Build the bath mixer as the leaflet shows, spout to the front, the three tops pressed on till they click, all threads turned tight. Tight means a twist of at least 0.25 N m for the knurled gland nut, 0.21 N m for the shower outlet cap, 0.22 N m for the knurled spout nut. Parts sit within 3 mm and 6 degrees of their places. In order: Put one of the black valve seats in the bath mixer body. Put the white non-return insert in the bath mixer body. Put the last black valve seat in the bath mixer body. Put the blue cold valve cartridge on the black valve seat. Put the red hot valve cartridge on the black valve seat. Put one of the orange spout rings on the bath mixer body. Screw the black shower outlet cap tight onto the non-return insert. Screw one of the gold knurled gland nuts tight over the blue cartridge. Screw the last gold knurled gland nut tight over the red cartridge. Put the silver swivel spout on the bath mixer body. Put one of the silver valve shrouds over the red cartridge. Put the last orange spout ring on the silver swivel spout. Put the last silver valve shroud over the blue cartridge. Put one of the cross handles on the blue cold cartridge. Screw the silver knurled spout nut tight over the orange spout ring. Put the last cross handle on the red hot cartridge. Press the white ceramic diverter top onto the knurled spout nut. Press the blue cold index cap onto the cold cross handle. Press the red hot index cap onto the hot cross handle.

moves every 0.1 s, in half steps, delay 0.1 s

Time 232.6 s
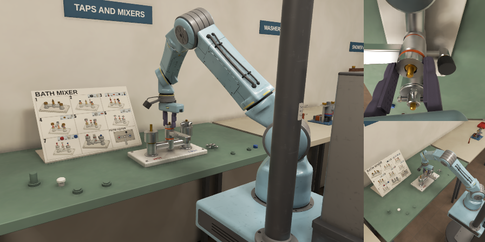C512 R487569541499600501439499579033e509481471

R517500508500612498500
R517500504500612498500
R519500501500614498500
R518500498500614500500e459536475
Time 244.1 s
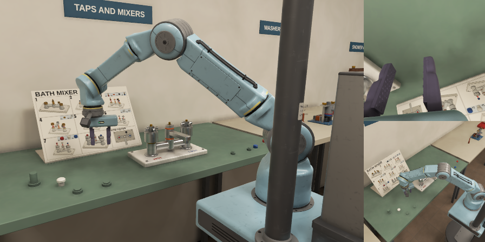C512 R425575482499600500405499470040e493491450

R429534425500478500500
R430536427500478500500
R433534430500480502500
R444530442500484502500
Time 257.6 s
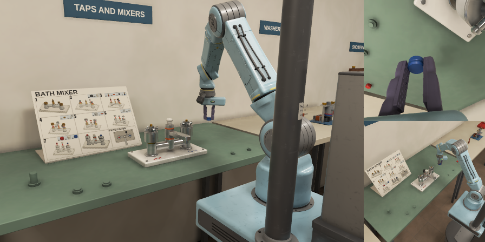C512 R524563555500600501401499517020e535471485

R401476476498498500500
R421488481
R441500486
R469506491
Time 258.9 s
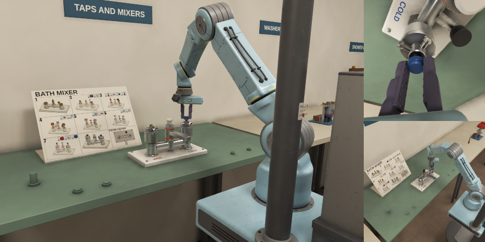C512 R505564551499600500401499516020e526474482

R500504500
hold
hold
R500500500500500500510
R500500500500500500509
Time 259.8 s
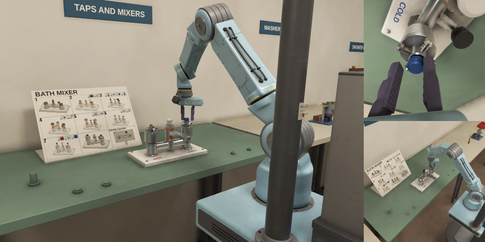C512 R505564551499600500401499516029e526474482

R506478499
R524488496502500500500
R528504497
R516518498
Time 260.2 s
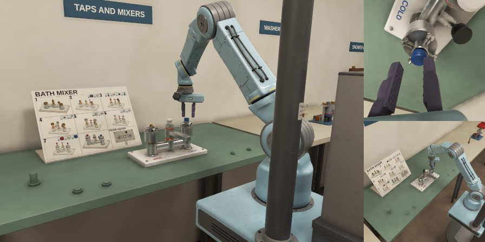C512 R508561550500600501401499516029e529472481

R504526499
R500528500
R500532500
hold
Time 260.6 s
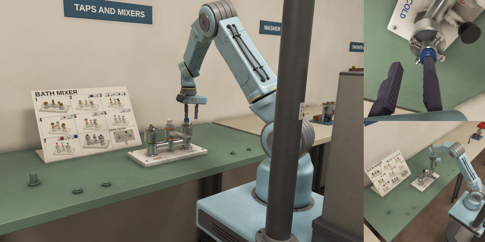C512 R509562550498600502401498516029e529472481

R500532500
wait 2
R500522500
R500510500
R500500500
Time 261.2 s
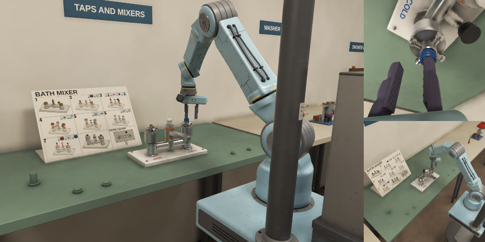C512 R509562550499600501401499516029e529472481

R498492500
R482492502
R468498504
R474512504
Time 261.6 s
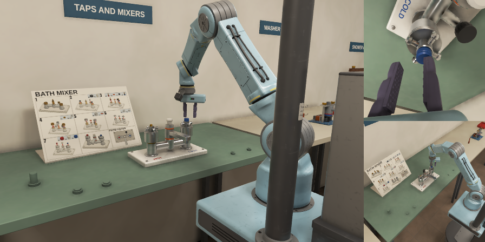C512 R505561551499600501401499516029e527473481

R492520502
R504516499
R504508499
hold
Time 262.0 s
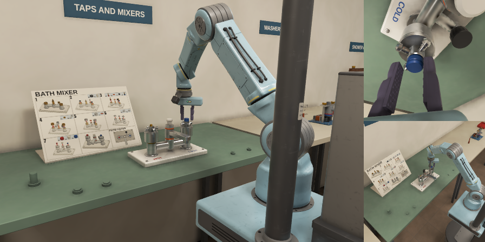C512 R505564551499600501401499516029e526474482

hold
R500500500500500500471
hold
hold
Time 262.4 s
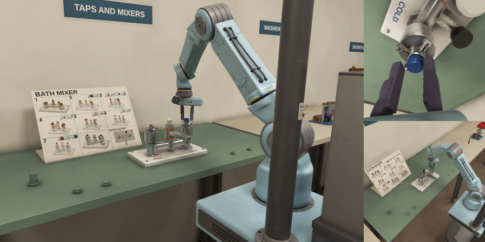C512 R505565551500600501401499516020e526474482

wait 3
R498498500
R498496500
hold
hold
R498496500500500500510
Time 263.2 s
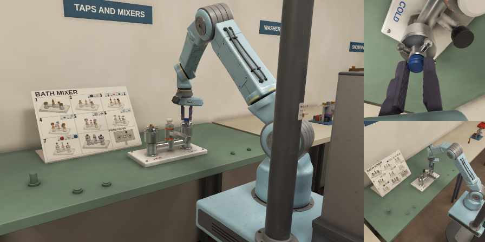C512 R505565551500600501401500516020e526474482

R498496500500500500509
R498496500
hold
R500492502500500500506
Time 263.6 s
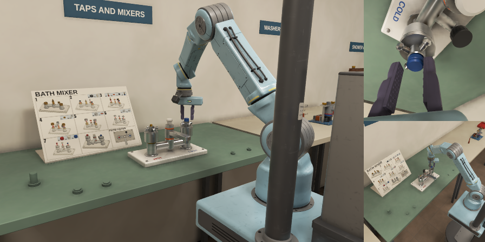C512 R505564551500600501401499516029e526474482

R503478503
R524476513
R558488526
R586502538
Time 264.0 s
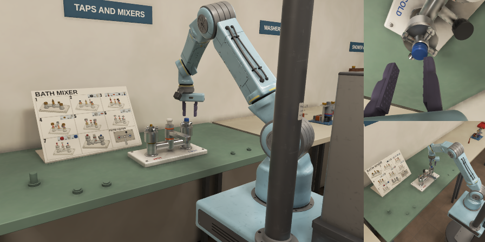C512 R511560554500600501401500516035e530473483

R593512540
R593520540
R593524540e526512539
R593526540
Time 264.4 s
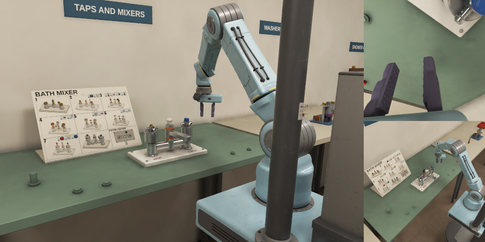C512 R531564562500600501401500516035e537474491

R593528540
R593530540
R593530540
R590530539
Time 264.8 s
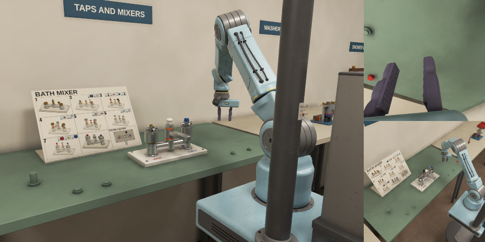C512 R552570571500600501401500516035e545478501

R590532539
R590532539
R590532539
R590534539
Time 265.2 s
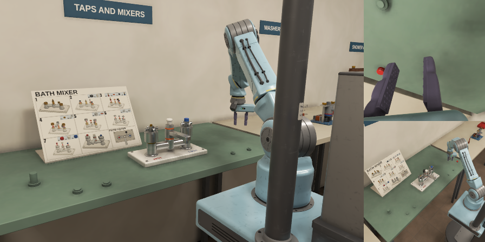C512 R572577579500600501401500516035e555484511

R590534539
R590534539
R590534539
R581532535
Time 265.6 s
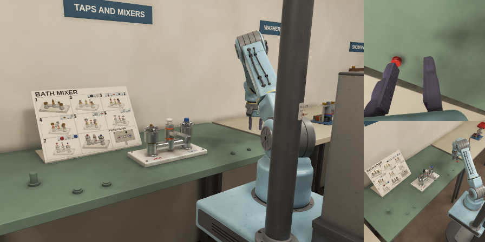C512 R592584587500600500401500516035e567494521

R565526527
R539514517
R517506508
hold
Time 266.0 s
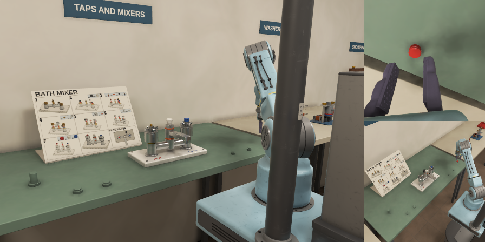C512 R601588592500600501401500516035e573499525

hold
hold
hold
R503516505
R509532512
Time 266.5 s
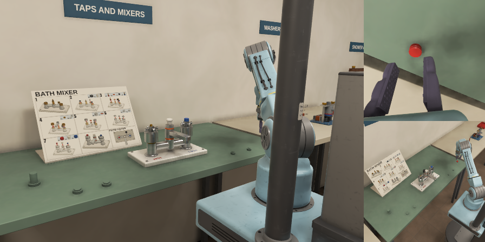C512 R601589592500600501401500516035e573500525

R509542512
R506542507
R502534501e497520511
R502524500
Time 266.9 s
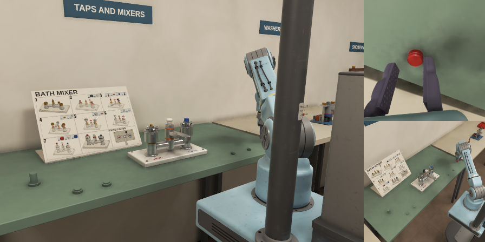C512 R603598594500600501401500516035e574506529

R500512500
R502504500
hold
R500500500500500500465
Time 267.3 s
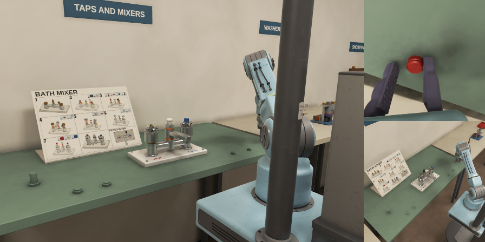C512 R603600594500600501401500516035e574507529

R500500500
hold
hold
hold
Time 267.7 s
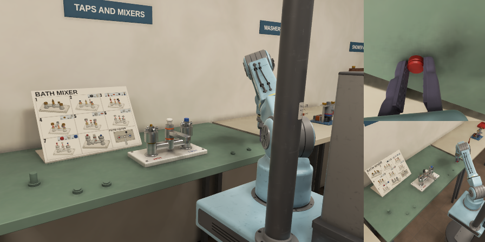C512 R603600594500600501401500516020e574507529

hold
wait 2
R493476496
R481450488
R455440476
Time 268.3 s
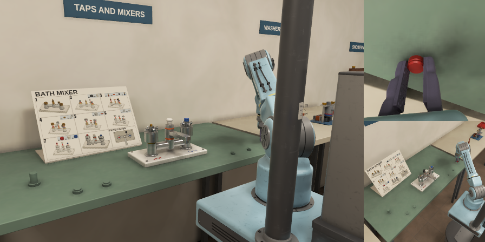C512 R602596593500600501401500516020e573503527

R431446466
R417450459
R414452456
R414458456
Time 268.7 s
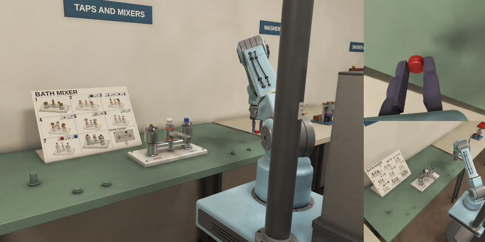C512 R587584585500600501401500516020e562490518

R412460454
R414462456
R413464456
R410464455500502500500
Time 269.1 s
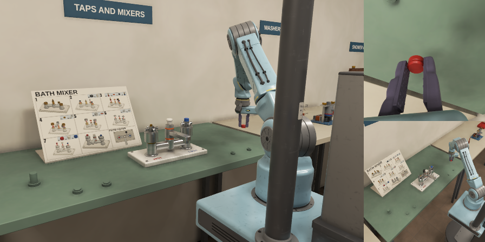C512 R568576576500600501401500516020e551480506

R412466452
R412466452e455474445
R412468454
R410470455
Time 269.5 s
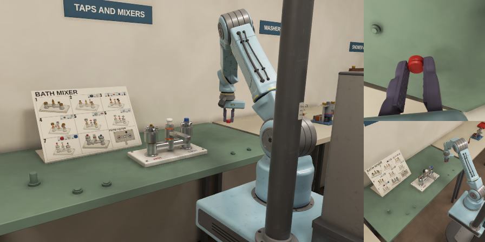C512 R548568566500600501401500517020e542474494

R412470454
R410472453
R408474453
R410474455
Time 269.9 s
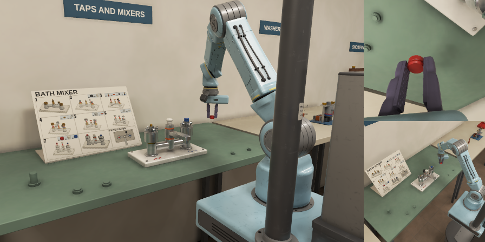C512 R528562556500600501401500517020e535470484

R410474455498500500500
R408476453
R408480453
R407484451500502500500
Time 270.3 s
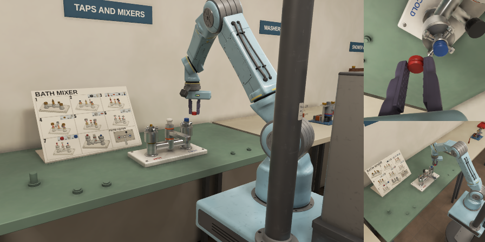C512 R508556546500600501402500517020e530469475

R410486453
R407488451
R407494451
R405506452
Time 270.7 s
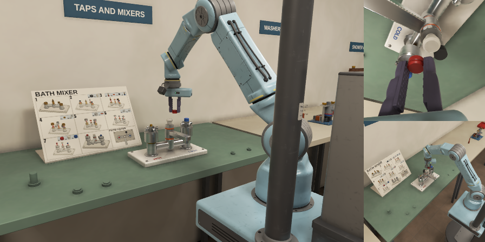C512 R488553535500600501402500518020e523470469

R413516456e453522479
R434530467
R462538481
R486526493
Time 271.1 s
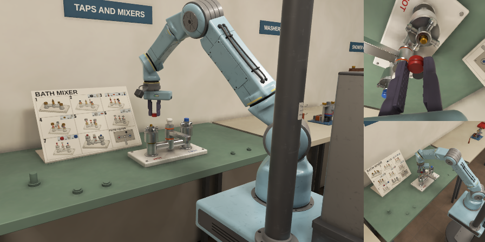C512 R471558527500600501402500518020e514475466

hold
hold
hold
R500510500
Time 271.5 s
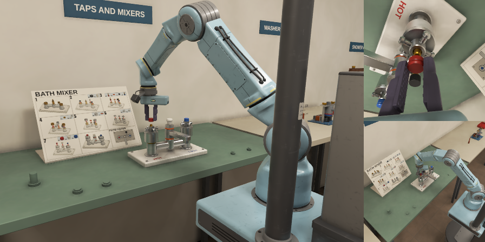C512 R470560527499600501402499518020e514475466

R500520500
R500520500
R500516500
hold
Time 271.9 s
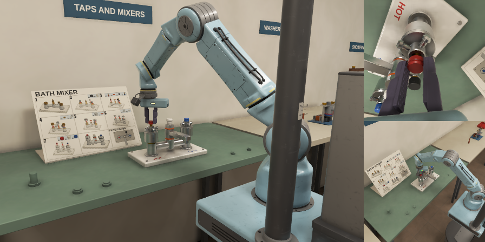C512 R470564527499600501402499518020e512477467

hold
hold
R500500500500500500510
R500500500500500500509
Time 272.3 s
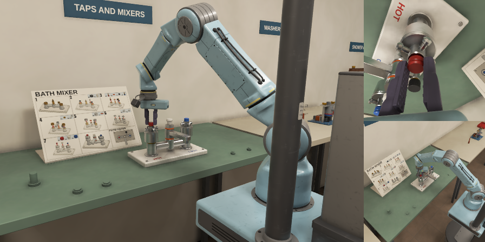C512 R470564527499600501402499518020e512477467

hold
hold
R500498500
R498488500
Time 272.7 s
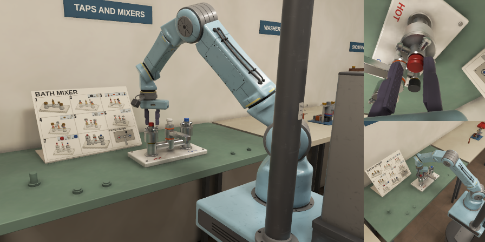C512 R470564527499600501402499518029e512477467

R498478500
R514482498
R530494495
R524510496
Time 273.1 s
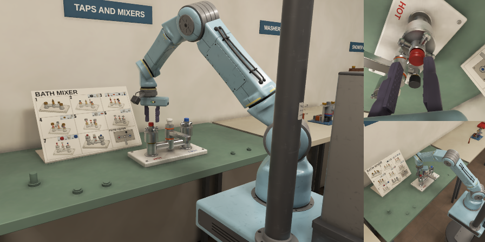C512 R472561526499600501402499518029e515474466

R508522498
R500526500
R498530500
R498532500
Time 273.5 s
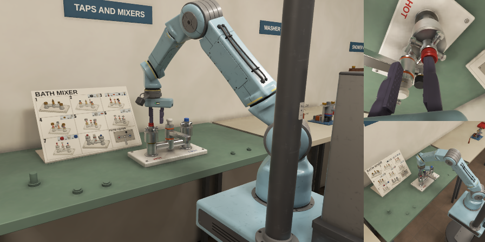C512 R474562526498600501402498518029e515474466

hold
hold
R498520500
R498510500
R498500500
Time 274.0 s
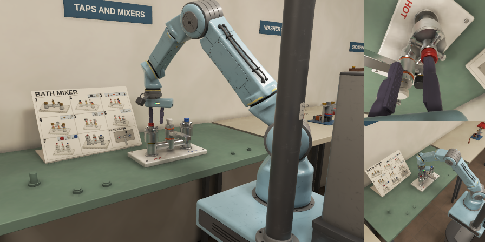C512 R474562526499600501402499518029e515474466

R496492501
R480490503
R468498506
R476514504
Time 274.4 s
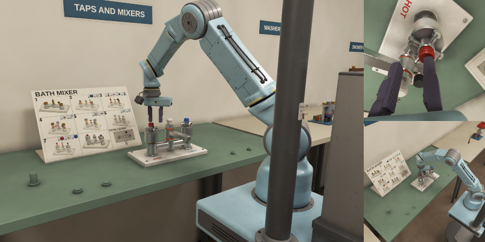C512 R471561526499600501402499518029e514476466

R494520501
R502514500
R502508500
hold
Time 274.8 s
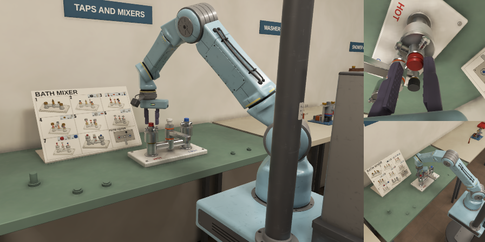C512 R469564527499600501402499518029e512477467

R502500500
R502500500500500500471
hold
R500500500
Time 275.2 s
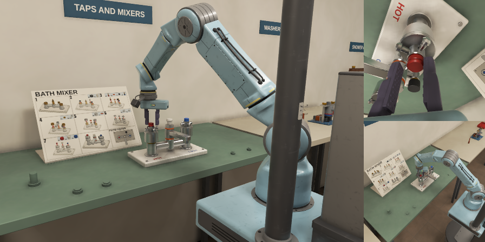C512 R470564527499600501402499518023e512477467

hold
hold
hold
hold
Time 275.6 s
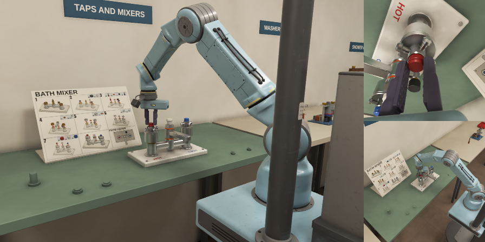C512 R470564527500600500402500518020e512477467

hold
R498498500
R498496500
hold
R498494500
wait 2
R498494500500500500510
R498494500500500500509
R500498500
hold
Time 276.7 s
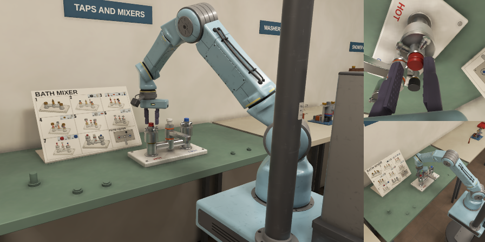C512 R470564527500600500402500518029e512477467

R500494500
R496482501
R500460498
R506436492
